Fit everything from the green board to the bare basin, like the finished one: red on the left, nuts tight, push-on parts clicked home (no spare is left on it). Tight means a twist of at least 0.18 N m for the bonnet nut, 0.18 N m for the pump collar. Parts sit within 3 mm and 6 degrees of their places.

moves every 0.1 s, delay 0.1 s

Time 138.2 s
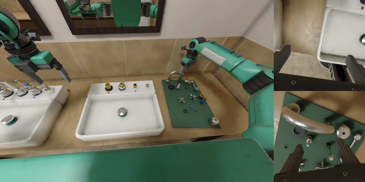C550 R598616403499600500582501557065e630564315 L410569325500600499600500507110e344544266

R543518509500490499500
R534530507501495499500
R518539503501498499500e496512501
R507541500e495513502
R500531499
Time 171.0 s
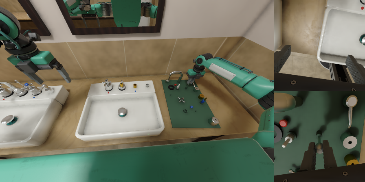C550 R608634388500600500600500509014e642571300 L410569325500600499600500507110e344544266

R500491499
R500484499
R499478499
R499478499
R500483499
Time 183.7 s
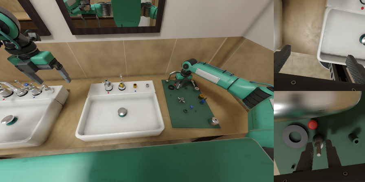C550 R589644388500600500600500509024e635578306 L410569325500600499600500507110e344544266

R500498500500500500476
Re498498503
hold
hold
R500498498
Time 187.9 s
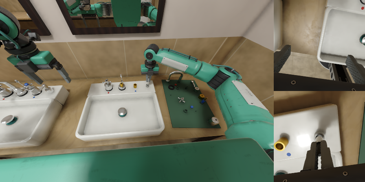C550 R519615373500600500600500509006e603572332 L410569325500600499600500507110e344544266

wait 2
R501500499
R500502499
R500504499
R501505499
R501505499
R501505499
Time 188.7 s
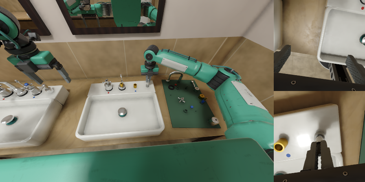C550 R519617373500600500600500509006e603574332 L410569325500600499600500507110e344544266

R501505499
R501505499
R501505499
R501505499
R501505499
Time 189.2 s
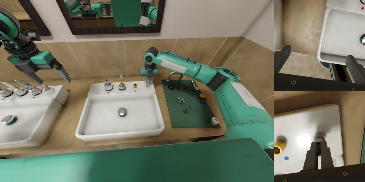C550 R519620373500600500600500509007e603575332 L410569325500600499600500507110e344544266

R501503499
hold
hold
R501501499500500500515
hold
hold
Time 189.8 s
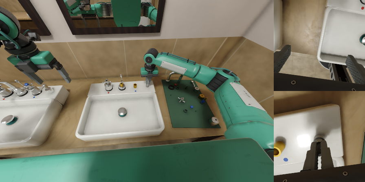C550 R519621373500600500600500509017e603576332 L410569325500600499600500507110e344544266

hold
R501498499
R501491499
R501482499
R504468499e501483503
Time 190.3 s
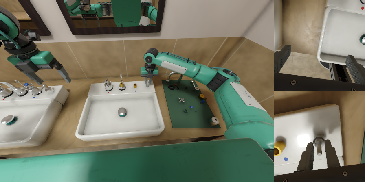C550 R519618373500600500600500509022e603574332 L410569325500600499600500507110e344544266

R510460500e505478502
R527470501500497500500
R544490502500494500530
R553505503499493500500
R555512503500494500500
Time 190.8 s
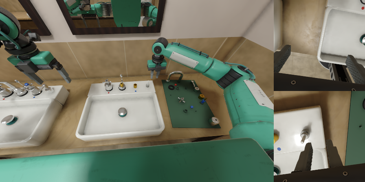C550 R535608375500600500599500515049e614569327 L410569325500600499600500507110e344544266

R553514502500494500500
R553514502500494500500
R553513503500494500500e529499476
R553513503500494500500e528498475
R552513503500493500500e524498477
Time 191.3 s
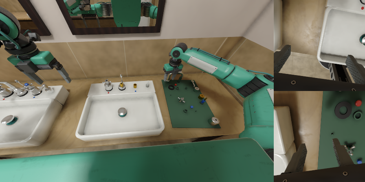C550 R562615377500600500597500526052e631569313 L410569325500600499600500507110e344544266

R553514503500493500500
R554513503500494500500
R553513502500494500500
R553514502500494499500
R553513503500494499500
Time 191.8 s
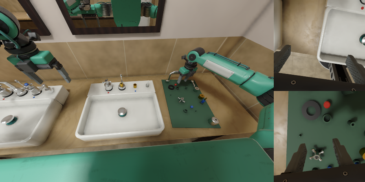C550 R590623379500600500593500537052e642569301 L410569325500600499600500507110e344544266

R552513503500494500500
R551513503501494500500e510498485
R552514502501493500500e509497486
R551514502500492500500e506499490
R545518502500494499500e503501495
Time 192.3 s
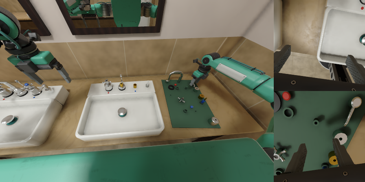C550 R617631382499600500587501549052e647568293 L410569325500600499600500507110e343544266

R534522502500497499500e500505498
R519520501
R506515499
R500508499
hold
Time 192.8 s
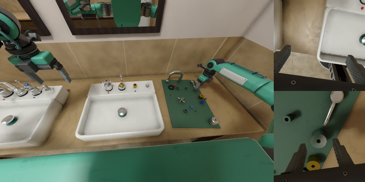C550 R627640382500600500586500551052e647571292 L410569325500600499600500507110e343544266

hold
R500498499
hold
hold
R499498499
R498498499
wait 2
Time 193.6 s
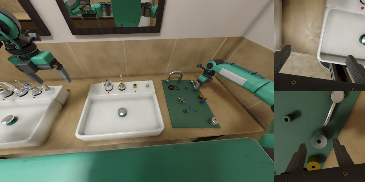C550 R626640382500600500586500551052e647570292 L410569325500600499600500507110e343544266

hold
R500505499
R500511499
R500517499
R500519499
R499517499
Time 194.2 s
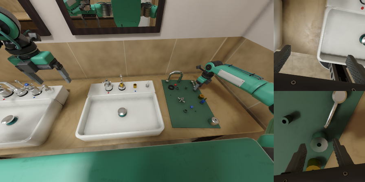C550 R626646382500600500586500551052e647573292 L410569325500600499600500507110e343544266

R499511499
R499505499
R500501499
hold
R500498499501500500460
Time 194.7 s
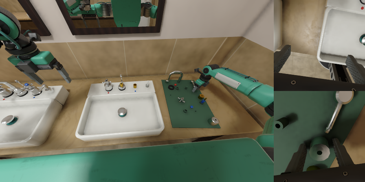C550 R626650382500600500586500551052e646574293 L410569325500600499600500507110e343544266

R500499499501500500460
R500499499500500500460
R500499499500500500466
R499498499
R499492499
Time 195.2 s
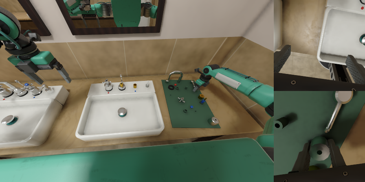C550 R626650382500600500586500551034e646574293 L410569325500600499600500507110e343544266

R500485499
R500483499
R499485499
R499491499
hold
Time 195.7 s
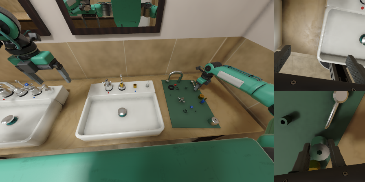C550 R626644382500600500586500551034e647572292 L410569325500600499600500507110e343544266

R500499499
hold
R499498499
R494492499
R487486498
R473481497
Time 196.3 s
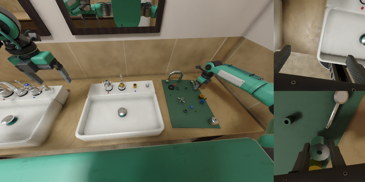C550 R624641382500600500586500551034e647572292 L410569325500600499600500507110e343544266

R461479496500498500500e496495509
R458480497499492500500e494494512
R462483497499485500500
R460484497500482500500
R454483496500483500500
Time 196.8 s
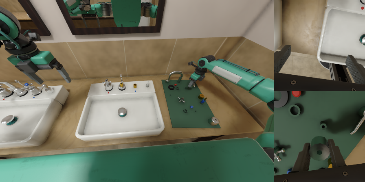C550 R604632381500600500576500565034e645569296 L410569325500600499600500507110e344544266

R449481495500485500500
R448481495500486501500
R448481496500486501500
R449481496500487500500e481499524
R448482496500487500500e479498525
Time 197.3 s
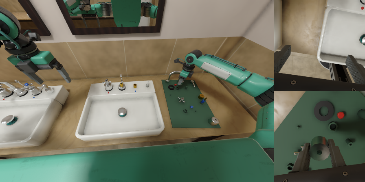C550 R577623378500600500556500583034e638570306 L410569325500600499600500507110e344544266

R448482495500487500500e476497527
R448482495499487500500e474498527
R448481495500487500500e472497527
R448481495500486501500
R449482496500486501500
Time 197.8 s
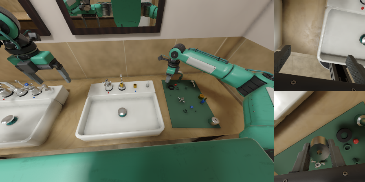C550 R550614376500600500534500594034e625568319 L410569325500600499600500507110e344544266

R450483496500484500500
R452485496500483500500
R454489495500486500500
R458495495500490501500e469496518
R467508496500494501500e474503513
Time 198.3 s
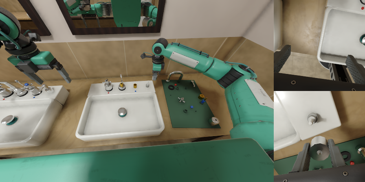C550 R525608374500600500510500600034e608566331 L410569325500600499600500507110e344544266

R478520498e482511507
R490523498e489513503
R498517499e497508500
R501509499
hold
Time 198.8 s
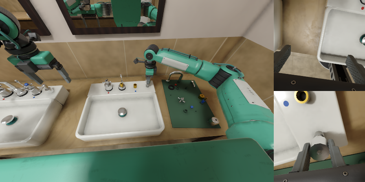C550 R519616373500600500507500600034e603570332 L410569325500600499600500507110e344544266

hold
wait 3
R502499499
hold
R502499499
hold
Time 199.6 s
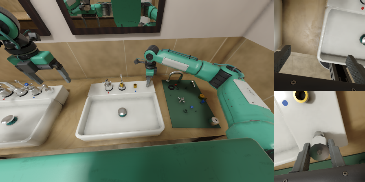C550 R519617373500600500507500600034e604570332 L410569325500600499600500507110e344544266

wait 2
R500500498
R500501498
R500503498
R500505499
R500505499
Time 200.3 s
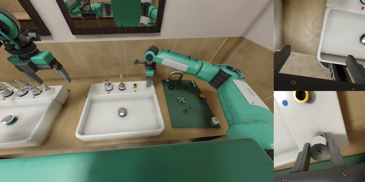C550 R519618373500600500507500600034e603571332 L410569325500600499600500507110e344544266

R501505499
R501505499
R501505499
R501505499
R501505499
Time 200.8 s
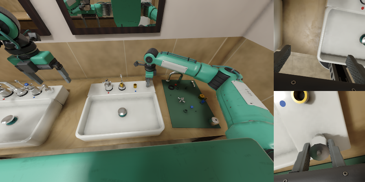C550 R519621373500600500507500600034e603573332 L410569325500600499600500507110e344544266

R501505499
R501505499
R501505499
R501505499
R501505499
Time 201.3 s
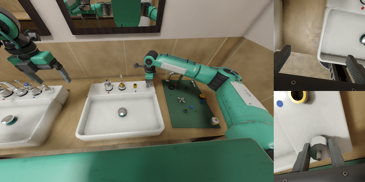C550 R519624373500600500507500600034e603574331 L410569325500600499600500507110e344544266

R501504499
R502503499500500499500
hold
hold
R501499500500500500500
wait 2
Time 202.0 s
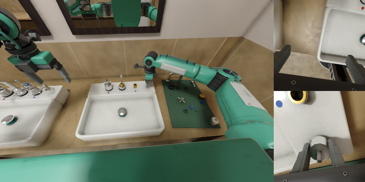C550 R519625373500600500507500600034e603575332 L410569325500600499600500507110e344544266

hold
R501499499
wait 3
R501501499500522499507
R501502499500545499500
R501503499500556500500
R501503499501556500500e498508499
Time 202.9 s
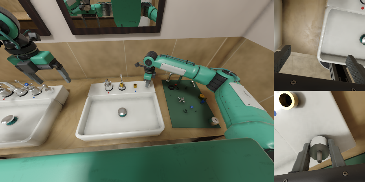C550 R519625373500600500546500589034e603577331 L410569325500600499600500507110e344544266

R501503499501556500500
R501503499500556500500
R501503499500556500500
R501503499500555500500
R501503499500556500500e497510498
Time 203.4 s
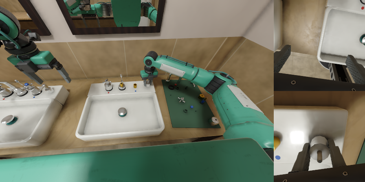C550 R519625373500600500600500509034e602581330 L410569325500600499600500507110e344544266

R501503499500557500500
R501503499501557500500
R500503499501556499500e496510498
R500503499500556500500
R500503499500556500500
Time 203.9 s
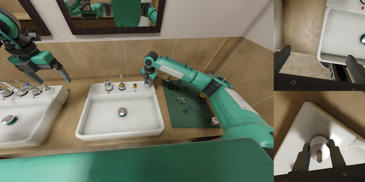C550 R519625373500600500561500420034e600586329 L410569325500600499600500507110e344544266

R500503499500556500500
R500503499501553500500e495513497
R500503499500534500500
R500503499500514500500
hold
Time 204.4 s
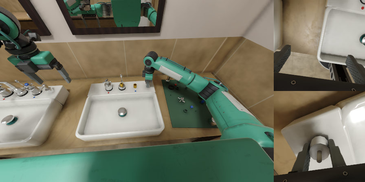C550 R519625373500600500485500401034e599591328 L410569325500600499600500507110e344544266

hold
R501499499
hold
hold
hold
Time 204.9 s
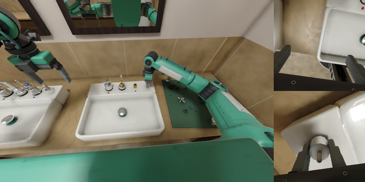C550 R519625373500600500484500401034e599591328 L410569325500600499600500507110e344544266

R501499499500500500510
R500499499500500500508
R500500499500498500500
R501501499500482500500
R501502499500461500500
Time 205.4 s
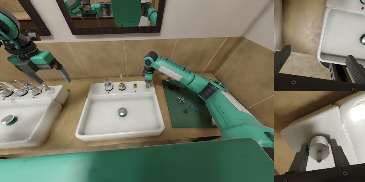C550 R519625373500600500494500400042e599590328 L410569325500600499600500507110e344544266

R501501499500448500500
R500501499500444500500e502488504
R500499500500444501500
R501499499499444500500
R501499499499444500500
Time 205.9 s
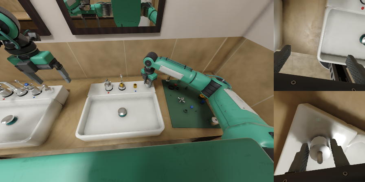C550 R519626373500600500579500439042e601585329 L410569325500600499600500507110e344544266

R501499499500445500500e502488503
R501499499500445500500
R501499499499444500500
R501499499499444500500
R501499499500445501500
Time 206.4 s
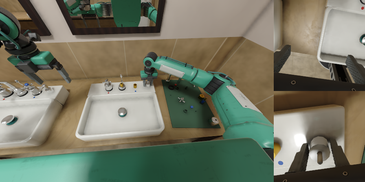C550 R519626373501600500594499535042e602580331 L410569325500600499600500507110e344544266

R501499499500445501500e502491502
R501499499500444500500
R501499500500444500500
R501499499500444500500
R501500499500443500500
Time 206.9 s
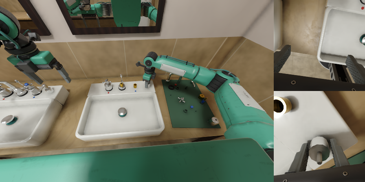C550 R519626373500600500521500598042e603576331 L410569325500600499600500507110e344544266

R501499499500444500500e498491503
R501499499500445500500
R501499499500444500500
R501500499500444500500
R501499500500444500500
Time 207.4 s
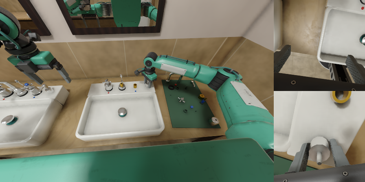C550 R519626373500600500428500570042e604573332 L410569325500600499600500507110e344544266

R501498500500445500500e499493502
R501498499500444500500
R501499498500445500500
R500499499500445500500e498494502
R500499499500462500500
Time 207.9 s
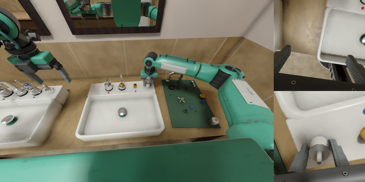C550 R519626373500600500403500477042e604569332 L410569325500600499600500507110e344544266

hold
R501500499500497500500
R501499499500500500489
R501499499
hold
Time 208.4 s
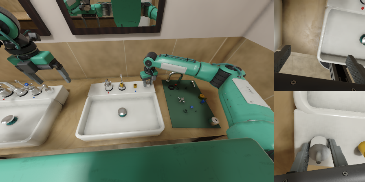C550 R519626373500600500407501464035e604569332 L410569325500600499600500507110e344544266

hold
R501499499500502500500
R501499499500518500500
R501499499500540500500
R501499499500553500500
R501499499501556500500e499503500
